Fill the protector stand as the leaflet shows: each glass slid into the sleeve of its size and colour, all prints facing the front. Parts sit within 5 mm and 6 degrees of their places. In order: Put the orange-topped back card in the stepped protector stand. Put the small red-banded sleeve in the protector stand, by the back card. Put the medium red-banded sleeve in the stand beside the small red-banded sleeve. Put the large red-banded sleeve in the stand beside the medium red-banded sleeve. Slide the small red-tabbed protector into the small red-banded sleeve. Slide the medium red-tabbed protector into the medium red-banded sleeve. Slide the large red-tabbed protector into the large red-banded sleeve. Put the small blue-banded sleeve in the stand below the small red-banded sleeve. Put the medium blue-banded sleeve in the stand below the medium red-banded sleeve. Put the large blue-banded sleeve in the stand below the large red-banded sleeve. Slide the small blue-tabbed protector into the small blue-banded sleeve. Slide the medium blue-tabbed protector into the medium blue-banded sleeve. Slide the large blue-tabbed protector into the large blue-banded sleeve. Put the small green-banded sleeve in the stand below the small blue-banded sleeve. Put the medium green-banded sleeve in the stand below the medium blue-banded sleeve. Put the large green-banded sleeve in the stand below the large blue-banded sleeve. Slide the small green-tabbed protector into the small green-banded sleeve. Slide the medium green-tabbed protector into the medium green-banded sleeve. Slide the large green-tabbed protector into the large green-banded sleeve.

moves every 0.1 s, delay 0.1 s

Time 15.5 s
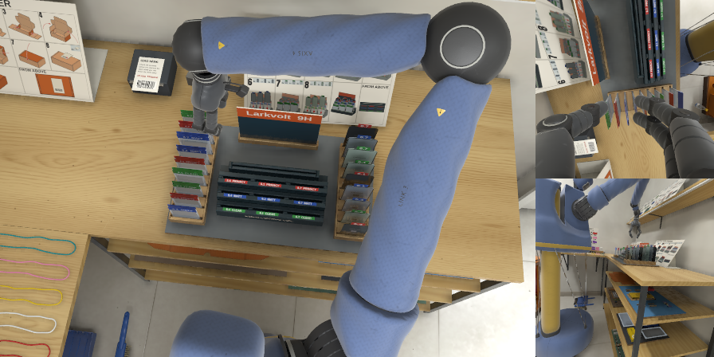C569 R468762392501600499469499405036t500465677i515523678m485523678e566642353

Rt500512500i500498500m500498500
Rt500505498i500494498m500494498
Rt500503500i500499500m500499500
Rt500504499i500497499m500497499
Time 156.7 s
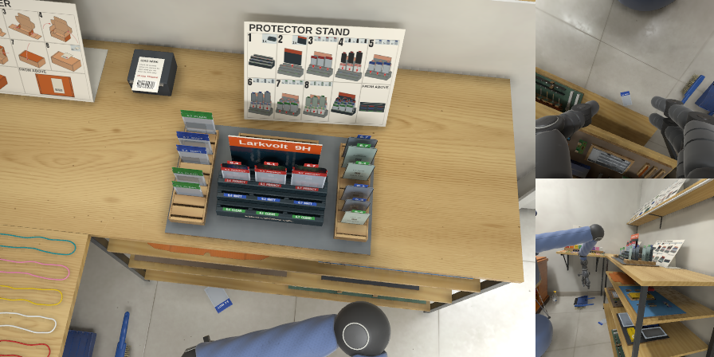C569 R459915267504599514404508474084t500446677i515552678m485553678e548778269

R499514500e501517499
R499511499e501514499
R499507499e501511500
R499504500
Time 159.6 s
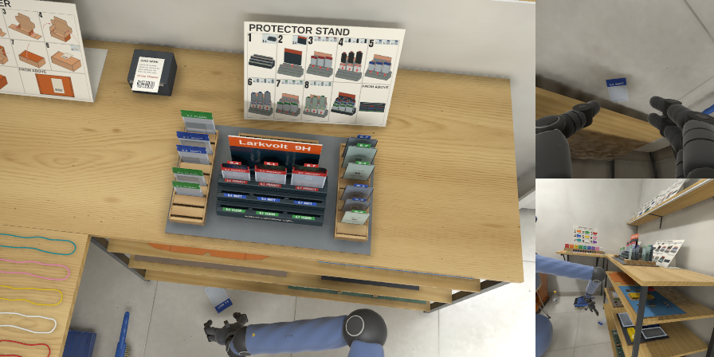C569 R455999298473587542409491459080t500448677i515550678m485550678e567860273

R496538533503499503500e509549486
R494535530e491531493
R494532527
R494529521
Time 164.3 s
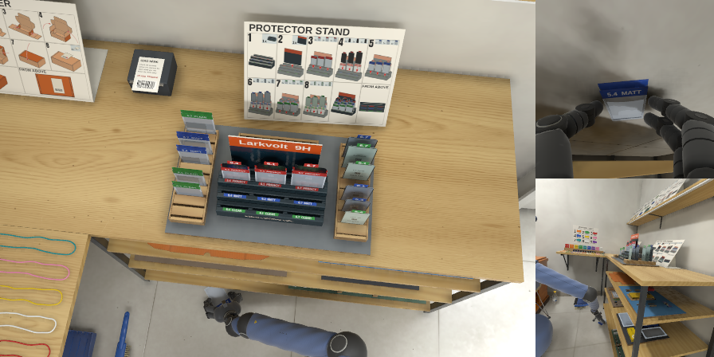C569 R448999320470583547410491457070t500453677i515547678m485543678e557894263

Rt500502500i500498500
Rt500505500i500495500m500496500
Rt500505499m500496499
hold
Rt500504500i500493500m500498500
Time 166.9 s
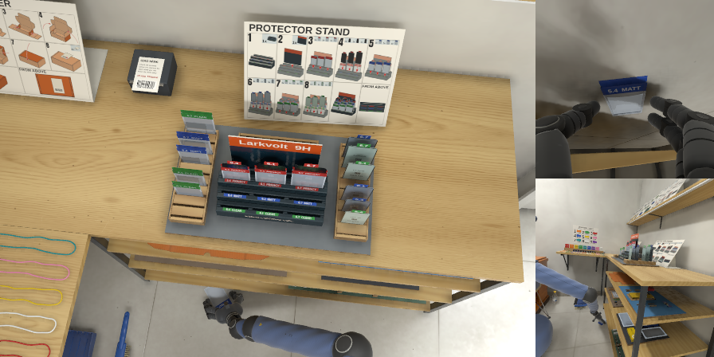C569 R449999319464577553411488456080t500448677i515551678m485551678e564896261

R505500494514500508500e520531479
R505501495512500506500e513528481
R504503496509500504500e507522485
Re502514491
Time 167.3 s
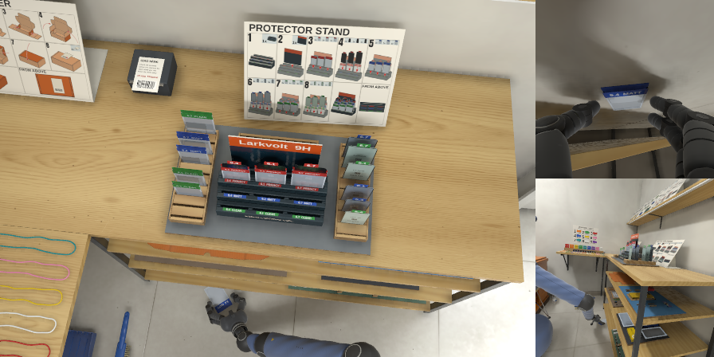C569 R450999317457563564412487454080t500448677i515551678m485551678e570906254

hold
R500499500501500501500
hold
hold
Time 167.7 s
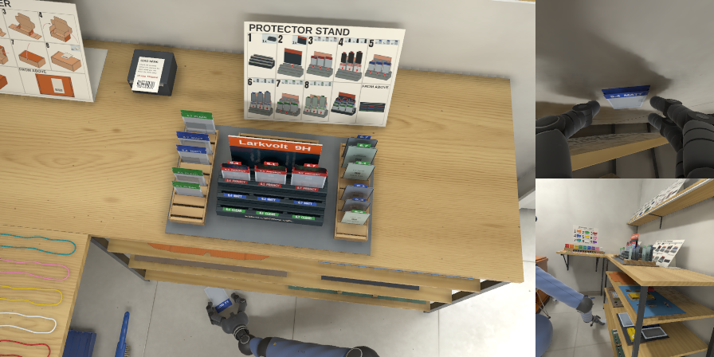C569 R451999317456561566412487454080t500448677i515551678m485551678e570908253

R499500499501500499500t500501500i500499500e499505497
R497502498501500498500t500504500i500497500m500497500e499509494
R497503498501500498500t500501500i500499500m500500499e500512492
R499502500m500499500e501511492
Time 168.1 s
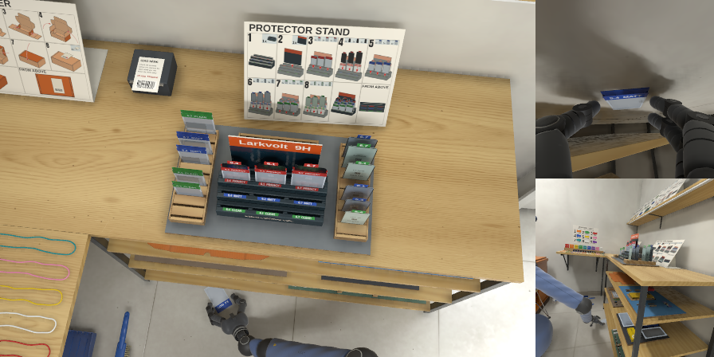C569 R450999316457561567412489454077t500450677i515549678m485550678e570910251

R500502499
R500502499
hold
hold
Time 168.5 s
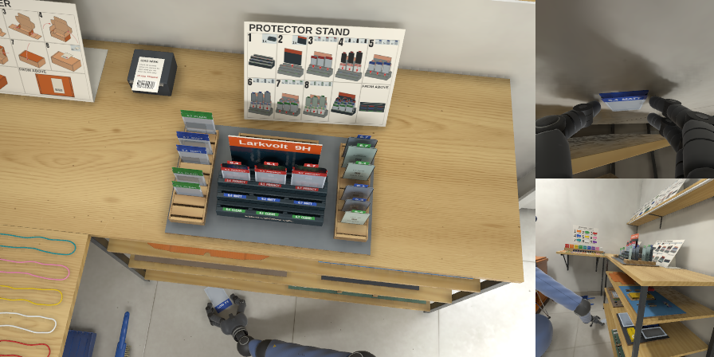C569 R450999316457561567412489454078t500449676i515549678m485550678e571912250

R500502500
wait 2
R500501499500500500500
Rt500504500i500496500m500496500
R499500499499500500500t500505500i500495500m500495500
Rm500495500
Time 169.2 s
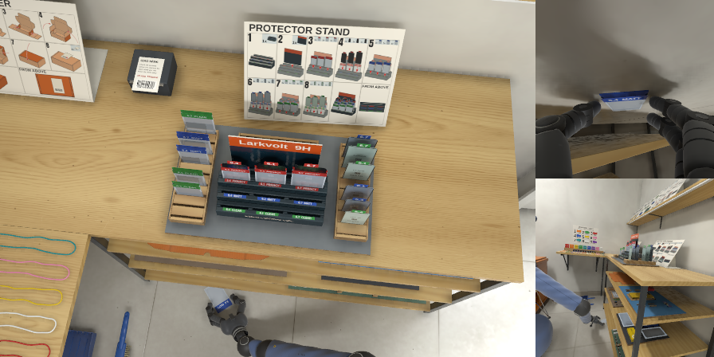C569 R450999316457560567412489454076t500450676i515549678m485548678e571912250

Rt500505500i500495500m500495500
Rt500505500i500495500m500495500
Rt500505500
Ri500495500
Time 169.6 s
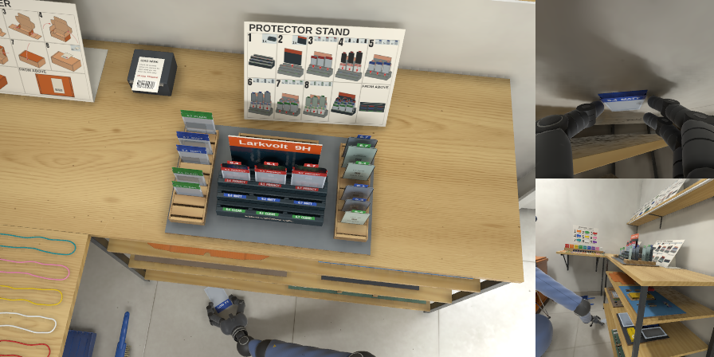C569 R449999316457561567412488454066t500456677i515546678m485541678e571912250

hold
Ri500495500
hold
Rt500504500i500497500m500497500
Rt500508499i500494499m500494499
Rt500511498i500491499m500492499
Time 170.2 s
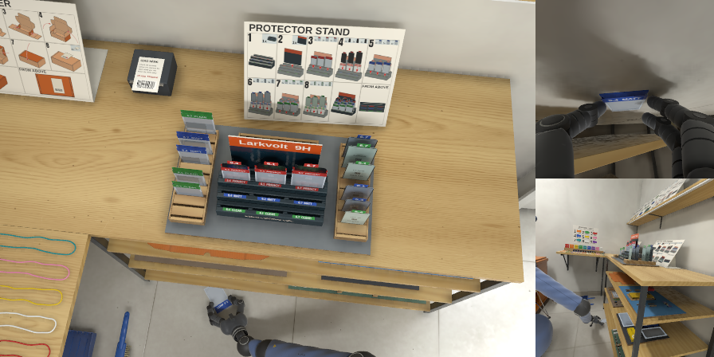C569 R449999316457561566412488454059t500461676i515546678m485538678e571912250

Rt500497500i500494500m500502500
Ri500494500
Rt500491501
Rt500496501i500494500
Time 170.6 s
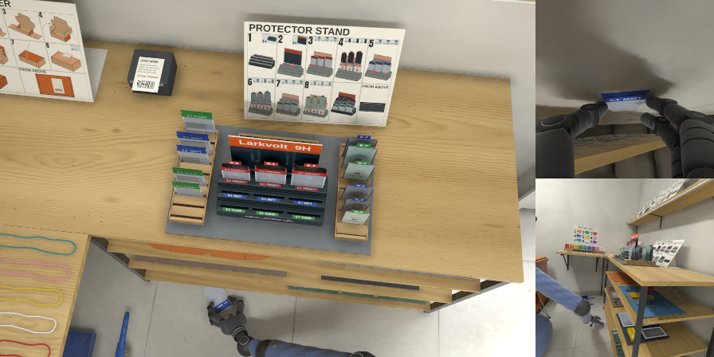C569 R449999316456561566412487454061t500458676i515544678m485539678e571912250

Rt500499500i500493500
R500499500500500500500t500501500
Ri500493500
Ri500494499
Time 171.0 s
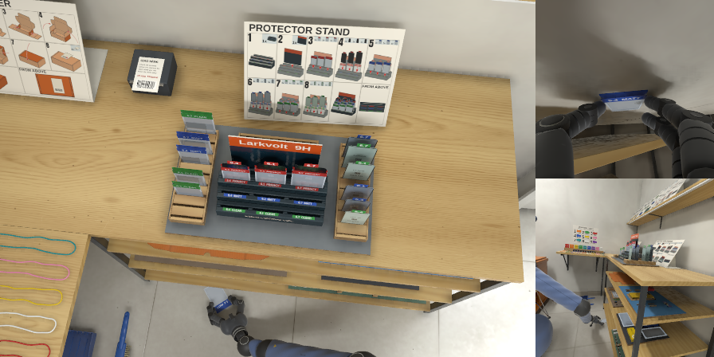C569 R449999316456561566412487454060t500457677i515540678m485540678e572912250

hold
Rt500501500
hold
R500499500500500500500
Rt500504500i500497500m500497500
R500499500500500501500t500503500i500498500m500498500
Rt500505499i500496499m500496499
hold
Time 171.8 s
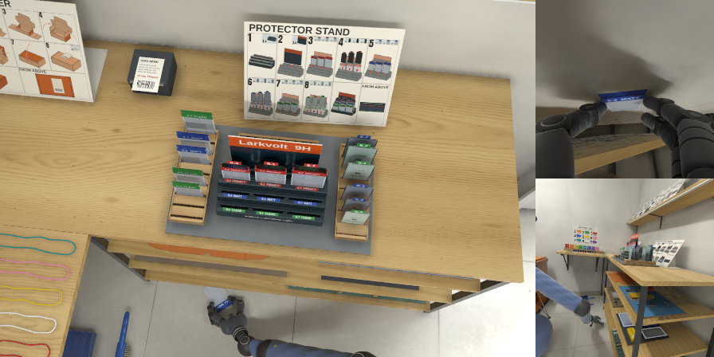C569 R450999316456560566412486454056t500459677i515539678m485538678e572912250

Rt500505499i500495499m500497499
R500500500m500498500
Rt500504500i500496500m500498500
Ri500495500m500498500
Ri500496500
Rt500501500i500498500m500501501
R500500498t500499500i500499500
R501500495i500497500m500500501
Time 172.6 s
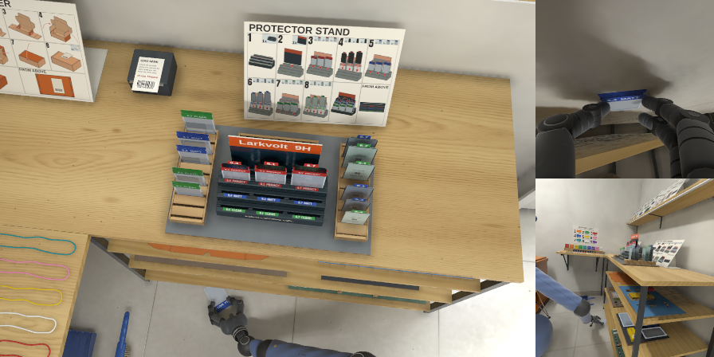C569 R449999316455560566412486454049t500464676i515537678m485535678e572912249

R502500491
R502500487
R502500485i500499500
R502500485m500501500
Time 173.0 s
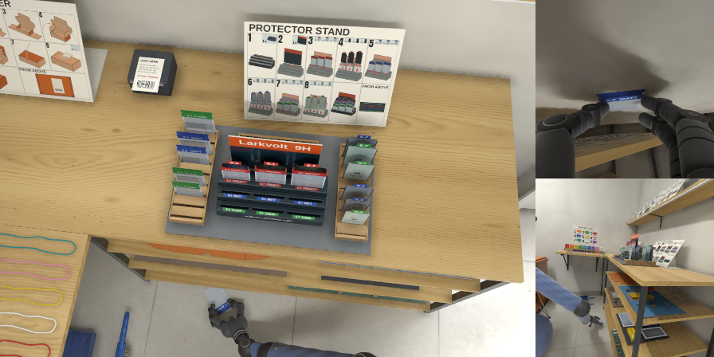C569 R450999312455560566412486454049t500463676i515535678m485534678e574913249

R502500485e503501498
R503500485e503501499
R503500485t500500501e503502498
R502500485
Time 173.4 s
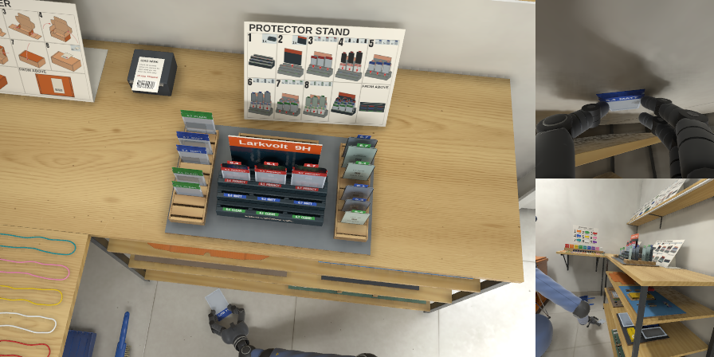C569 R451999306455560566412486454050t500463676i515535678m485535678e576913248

R501500488
R501501491
hold
hold
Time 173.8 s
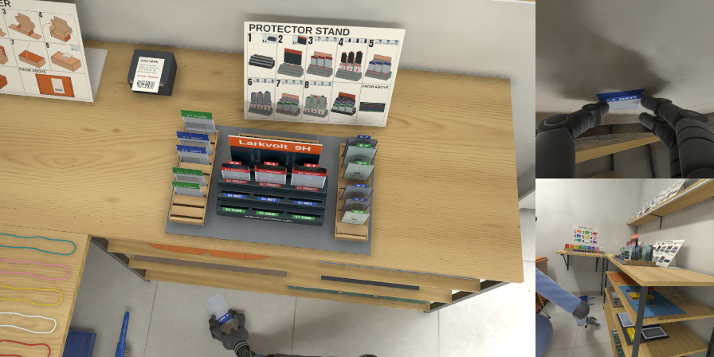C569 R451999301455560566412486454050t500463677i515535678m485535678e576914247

hold
R500497499
R500494499499500499500t500499500
R500494500497500498500t500496500i500504500m500504500
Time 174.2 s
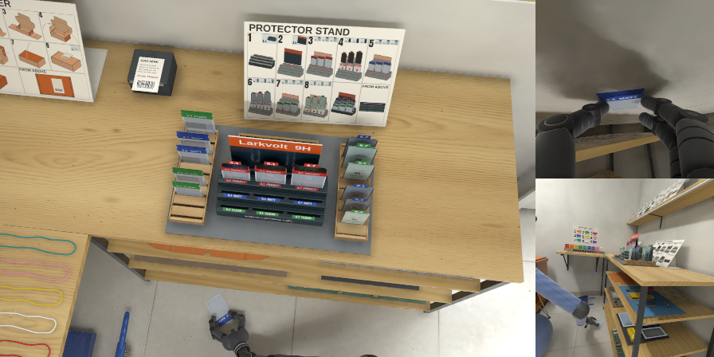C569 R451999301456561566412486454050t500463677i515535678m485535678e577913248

R499495501496499497500t500489500i500512500m500512500
R499495502493498495500t500485500i500516500m500516500
R498494504490498492500t500487500i500514500m500513500
R498494505488497490500i500508500e496484512
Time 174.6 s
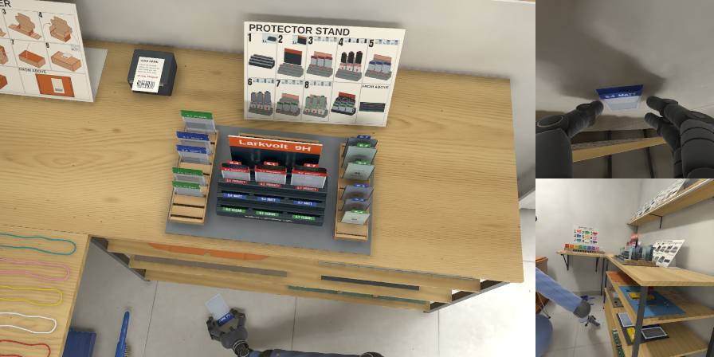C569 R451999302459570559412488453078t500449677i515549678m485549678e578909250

R498495504487497490500e491485512
R499495505487497490500
R498495504486497489500
R498497504486497489500m500501500
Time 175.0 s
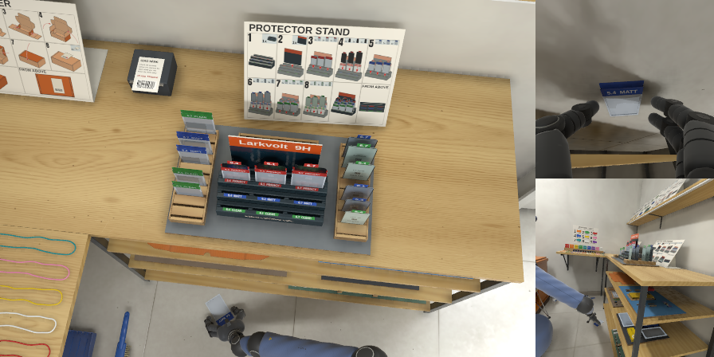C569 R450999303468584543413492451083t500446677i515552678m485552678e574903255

R498497505486497489500
R498499505486498488500
R497499504486498488500
R497500504486497489500
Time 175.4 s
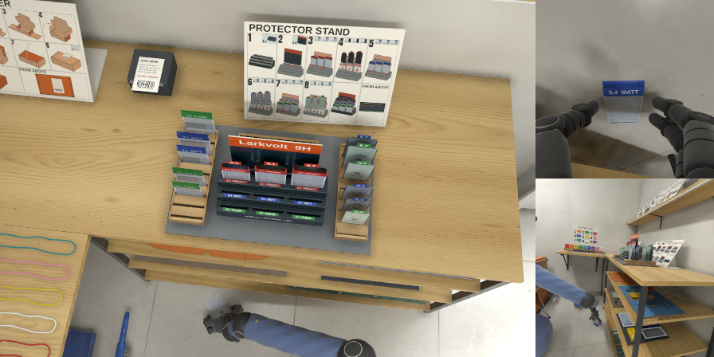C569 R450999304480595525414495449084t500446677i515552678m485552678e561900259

R498501505487497489500
R497502505487497489500
R497503503488498489500
R498502503490498491500
